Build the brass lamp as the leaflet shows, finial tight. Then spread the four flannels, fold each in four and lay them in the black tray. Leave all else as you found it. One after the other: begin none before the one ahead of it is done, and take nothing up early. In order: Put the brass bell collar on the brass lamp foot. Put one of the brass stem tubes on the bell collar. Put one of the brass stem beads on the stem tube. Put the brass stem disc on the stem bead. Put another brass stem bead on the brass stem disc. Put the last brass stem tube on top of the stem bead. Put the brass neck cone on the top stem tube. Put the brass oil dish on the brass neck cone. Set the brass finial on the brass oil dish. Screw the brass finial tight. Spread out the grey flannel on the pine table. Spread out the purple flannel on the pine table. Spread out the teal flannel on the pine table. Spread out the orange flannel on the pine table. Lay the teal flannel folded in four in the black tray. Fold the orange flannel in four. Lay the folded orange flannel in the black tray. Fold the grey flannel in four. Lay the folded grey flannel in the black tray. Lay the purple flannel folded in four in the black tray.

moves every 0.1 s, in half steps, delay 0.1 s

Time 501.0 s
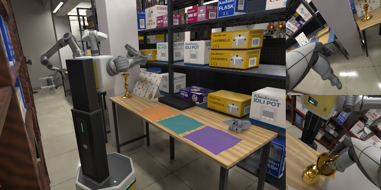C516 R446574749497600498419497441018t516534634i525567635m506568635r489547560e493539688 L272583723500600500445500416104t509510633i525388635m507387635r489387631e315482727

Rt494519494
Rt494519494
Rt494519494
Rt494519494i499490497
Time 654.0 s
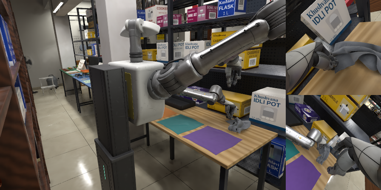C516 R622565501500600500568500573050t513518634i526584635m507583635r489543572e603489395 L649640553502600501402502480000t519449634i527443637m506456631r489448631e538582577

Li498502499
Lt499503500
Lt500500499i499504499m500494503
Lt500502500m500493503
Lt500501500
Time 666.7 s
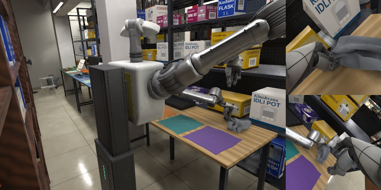C516 R621565501500600500568500573050t513518634i526584635m507583635r489543572e603489396 L647647560501600500405501470000t518450633i527446636m507452634r489449632e537584578

L484500530501514502500t504466481
L485500532501514502500t504466481
L487500531500516500500t504466481
L488502530500516500500t504466481
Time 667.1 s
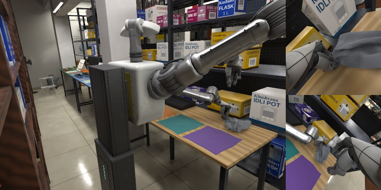C516 R622565501500600500568500573050t513518634i526584635m507583635r489543572e603489395 L645647566500600500402500481000t518450633i527446636m507451634r489449632e534582583

L488502530500516500500t504466481
L489500532500516500500t504466481
L491500532500516500500t504466481
L492502533500516500500t504466481
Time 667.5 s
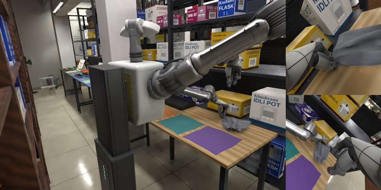C516 R622565501500600500568500573050t513518634i526584635m507583635r489543572e603489395 L643647572500600500400500493000t519450633i527446636m507451634r489449632e532579587

L491500532500516500500t504466481
L489500532500516500500t504466481
L491502532500516500500t504466481m498509495
L490500530500516500500t504466480
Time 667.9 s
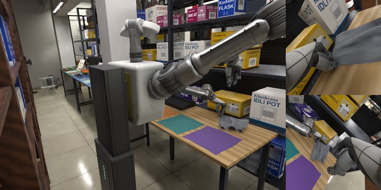C516 R622565501500600500568500573050t513518634i526584635m507583635r489543572e603489395 L642647579501600500400501505000t519450633i527445636m507451634r489449632e531577590

L491500527501514502500t504467481
L492502523502512499500t504468481
L493502516502508499500t504468481m500503498
Lt504468481
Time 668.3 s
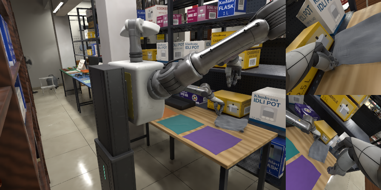C516 R622565501500600500568500573050t513518634i526584635m507583635r489543572e603489395 L641646584501600500401501515000t519448633i527444636m505458631r489449632e530575591

Lt504468481
Lt504468481
Lt504468481
Lt504468481
Lt504468481
Lt504468481
Lt504468481
Lt504468481
Lt504468481
Lt504468481
Lt504468481
Lt504468481
Lt504468481
Lt504468481
Lt504468481
Lt504468481
Lt504468481
Lt504468481
Lt504468481
Lt504468481
Lt504468481
Lt504468481
Lt504468481
Lt504468481
Lt504468481
Lt504468481
Lt504468481
Lt504468481
Lt504468481
Lt504468481
Lt504468481
Lt504468481
Lt504468481
Lt504468481
Lt504468481
Lt504468481
Lt504468481
Lt504468481
Lt504468481
Lt504468481
Lt504468481
Lt504468481
Lt504468481
Lt504468481
Lt504468481
Lt504468481
Lt504468481
Lt504468481
Lt504468481
Lt504468481
Lt504468481
Lt504468481
Lt504468481
Lt504468481
Lt504468481
Lt504468481
Lt504468481
Lt504468481
Lt504468481
Lt504468481
Lt504468481
Lt504468481
Lt504468481
Lt504468481
Lt504468481
Lt504468481
Lt504468481
Lt504468481
Lt504468481
Lt504468481
Lt504468481
Lt504468481
Lt504468481
Lt504468481
Lt504468481
Lt504468481
Lt504468481
L496494500t504468481
L495482498t504468481e503488503
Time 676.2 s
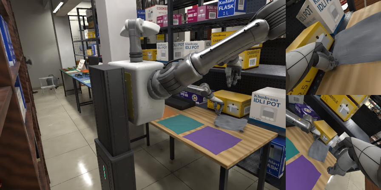C516 R622565501500600500568500573050t513518634i526584635m507583635r489543572e603489395 L641646584501600500401501516000t519448633i527444636m505458631r489449632e530574592

L496468489t504468481e503480507
L494460479500498500500t504468481
L493470466500494500500t504468481
L494484451500490500500t499506502i498503499m501489505r500498500
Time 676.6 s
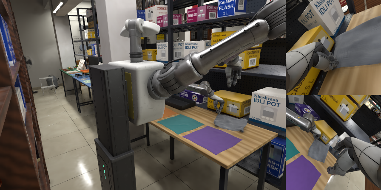C516 R622565501500600500568500573050t513518634i526584635m507583635r489543572e603489395 L641640582501600500401501514000t519448633i527444636m505458631r489449632e529571594

L493496445498488501500t499507502i498500500m501488505r500496500
L495498444498488501500t499507501i499500500
L495496444500488500500
L492496443500488500500t499503500i499503499
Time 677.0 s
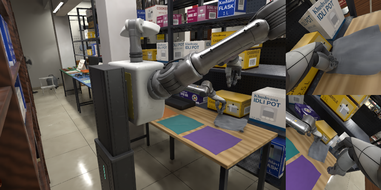C516 R622565501500600500568500573050t513518634i526584635m507583635r489543572e603489395 L640639570500600500400500506000t518451633i527442637m506452633r489445632e529574592

L492498443500488500500t500501500i499504499m500494503
L492498443500488500500
L493496445500488500500t500501500
L495496444500488500500e516510476
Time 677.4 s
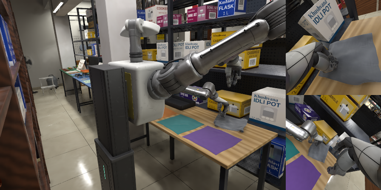C516 R622565501500600500568500573050t513518634i526584635m507583635r489543572e603489395 L639639557500600500400500496000t518451632i527443637m506452633r489445632e531578588

L494498446500488500500e516512474
L494500446500490500500i499503499e515514473
L492516458500492500500t500501500e511518474
L493532471
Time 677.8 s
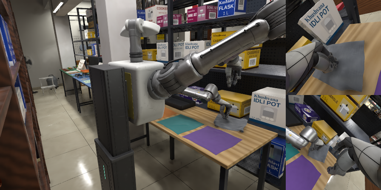C516 R622565501500600500568500573050t513518634i526584635m507583635r489543572e603489395 L638639545500600500401500488000t518452632i527443637m506451633r489445632e534581583

L493536483i500502499
L496530491t500501499i500501499
L496518495m499494503
Lt500498499i499503499m500497502r500502500
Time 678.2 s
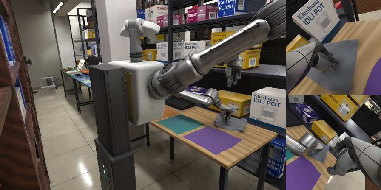C516 R622565501500600500568500573050t513518634i526584635m507583635r489543572e603489396 L638647542500600500401500487000t518453632i527445636m506451633r489445632e534586580

L496500500t503483494i496513495m500504499r500504500
Lt506469485i494519490m500510495
Lt508464481i493522488m499511494
Li492522489
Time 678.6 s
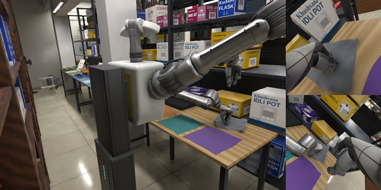C516 R622565501500600500568500573050t513518634i526584635m507583635r489543572e603489395 L637647541500600500401500487000t519450632i526446636m505453633r489448632e534586581

Lt507469483i493525488
Lm499504498
L500502500i492525487
L504502500500498500500t504468482i492526487
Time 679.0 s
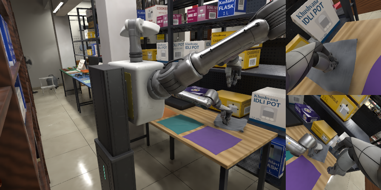C516 R621565501500600500568500573050t513518634i526584635m507583635r489543572e603489396 L637646541500600500401500487000t519449632i526444636m506456631r489449632e534586580

L510502498t504468482
L516502496500498500500t504469482
L521502494500496500500t504469482
L523502493t504470482
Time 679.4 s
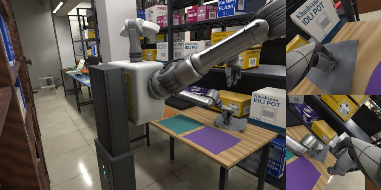C516 R621565501500600500568500573050t513518634i526584635m507583635r489543572e603489396 L640646541500600500401500485000t519447632i527444636m505457630r489449632e536585577

L523502493502496499500t504470482
L523502493502494499500t504470482
L525502492t504470482
L526502494500496500500t504470482
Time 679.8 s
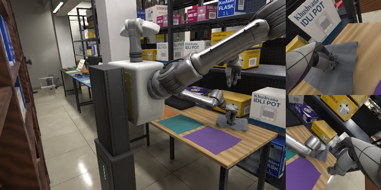C516 R621565501500600500568500573050t513518634i526584635m507583635r489543572e603489396 L646646539500600500402500482000t519447632i527444636m505458630r489449632e541584571

L523502493500496500500t504470482
L523502493500496500500t504470482
L523502493500496500500t504470482
L517502495t504470482
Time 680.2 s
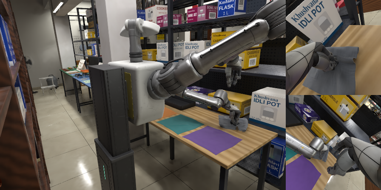C516 R621565501500600500568500573050t513518634i526584635m507583635r489543572e603489396 L652646538500600500402500479000t519447632i527444636m505458630r489449632e545583564

L510502498502498499500t504470482
L504502499t504470482
Lt504470482
Lt504470482
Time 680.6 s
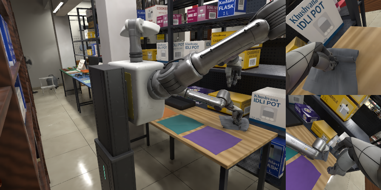C516 R621565501500600500568500573050t513518634i526584635m507583635r489543572e603489396 L654646537500600500402500478000t519447632i527444636m505458630r489449632e546583562

Lt504470482
Lt504470482
Lt504470482
Lt504470482
Lt504470482
Lt504470482
Lt504470482
Lt504470482
Lt504470482
Lt504470482
Lt504470482
Lt504470482
Lt504470482
Lt504470482
Lt504470482
Lt504470482
Lt504470482
Lt504470482
Lt504470482
Lt504470482
Lt504470482
Lt504470482
Lt504470482
Lt504470482
Lt504470482
Lt504470482
Lt504470482
Lt504470482
Lt504470482
Lt504470482
Lt504470482
Lt504470482
Lt504470482
Lt504470482
Lt504470482
Lt504470482
Lt504470482
Lt504470482
Lt504470482
Lt504470482
Lt504470482
Lt504470482
Lt504470482
Lt504470482
Lt504470482
Lt504470482
Lt504470482
Lt504470482
Lt504470482
Lt504470482
Lt504470482
Lt504470482
Lt504470482
Lt504470482
Lt504470482
Lt504470482
Lt504470482
Lt504470482
Lt504470482
Lt504470482
Lt504470482
Lt504470482
Lt504470482
Lt504470482
Lt504470482
Lt504470482
Lt504470482
Lt504470482
Lt504470482
Lt504470482
Lt504470482
Lt504470482
Lt504470482
L499502503t504470482
L501502508t504470482
L501502514t504470482
L504502522t504470482
